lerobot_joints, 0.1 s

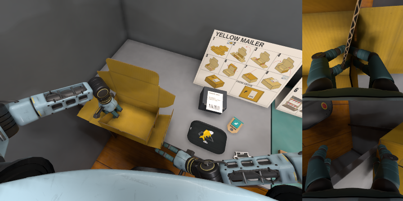R joints 45 52 -121 123 -23 -39 65, 233 -65 794, 34 54 -77, 32 70 64, 112, tips 19 -66 131, 19 66 131, -19 61 133, -19 -66 131. L joints 41 52 -72 98 59 -73 -63, 412 241 812, -1 -1 -100, 32 95 -2, 0, tips 18 -7 122, 19 -19 126, -19 -7 121, -19 7 121. Torso joints 783. Base. Head 6 59. Camera 115 5 1468, 51 5 -86, 10 -99 0
{"right_j1.pos": 44.6, "right_j2.pos": 52.3, "right_j3.pos": -121.1, "right_j4.pos": 123.2, "right_j5.pos": -22.7, "right_j6.pos": -38.5, "right_j7.pos": 65.1, "right_grip.pos": 100, "right_thumb_x.pos": 18.5, "right_thumb_y.pos": -66.2, "right_thumb_z.pos": 131.4, "right_index_x.pos": 18.6, "right_index_y.pos": 66.1, "right_index_z.pos": 131.3, "right_middle_x.pos": -18.6, "right_middle_y.pos": 61.4, "right_middle_z.pos": 133.1, "right_ring_x.pos": -18.6, "right_ring_y.pos": -66.2, "right_ring_z.pos": 130.8, "left_j1.pos": 41.3, "left_j2.pos": 52.1, "left_j3.pos": -72.3, "left_j4.pos": 98.4, "left_j5.pos": 59.0, "left_j6.pos": -72.9, "left_j7.pos": -62.7, "left_grip.pos": 0, "left_thumb_x.pos": 18.0, "left_thumb_y.pos": -6.7, "left_thumb_z.pos": 121.7, "left_index_x.pos": 18.6, "left_index_y.pos": -19.5, "left_index_z.pos": 126.0, "left_middle_x.pos": -18.6, "left_middle_y.pos": -6.8, "left_middle_z.pos": 120.6, "left_ring_x.pos": -18.6, "left_ring_y.pos": 7.1, "left_ring_z.pos": 120.5, "t1.pos": 783.5, "forward.pos": 0.0, "left.pos": 0.0, "turn_left.pos": 0.0, "pan.pos": 5.7, "tilt.pos": 59.0}

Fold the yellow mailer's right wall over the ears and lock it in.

{"right_j1.pos": 53.6, "right_j2.pos": 49.9, "right_j3.pos": -123.7, "right_j4.pos": 130.1, "right_j5.pos": -8.3, "right_j6.pos": -44.2, "right_j7.pos": 57.4, "right_grip.pos": 100, "right_thumb_x.pos": 18.5, "right_thumb_y.pos": -66.5, "right_thumb_z.pos": 131.3, "right_index_x.pos": 18.6, "right_index_y.pos": 66.1, "right_index_z.pos": 131.4, "right_middle_x.pos": -18.6, "right_middle_y.pos": 68.5, "right_middle_z.pos": 130.1, "right_ring_x.pos": -18.6, "right_ring_y.pos": -66.9, "right_ring_z.pos": 131.0, "left_j1.pos": 40.8, "left_j2.pos": 51.0, "left_j3.pos": -73.0, "left_j4.pos": 96.8, "left_j5.pos": 57.8, "left_j6.pos": -72.1, "left_j7.pos": -62.5, "left_grip.pos": 0, "left_thumb_x.pos": 18.4, "left_thumb_y.pos": -22.8, "left_thumb_z.pos": 107.7, "left_index_x.pos": 19.6, "left_index_y.pos": 0.7, "left_index_z.pos": 119.9, "left_middle_x.pos": -18.6, "left_middle_y.pos": 0.9, "left_middle_z.pos": 117.2, "left_ring_x.pos": -18.6, "left_ring_y.pos": -1.4, "left_ring_z.pos": 117.0, "t1.pos": 782.1, "forward.pos": 0.0, "left.pos": 0.0, "turn_left.pos": 0.0, "pan.pos": 5.9, "tilt.pos": 59.0}
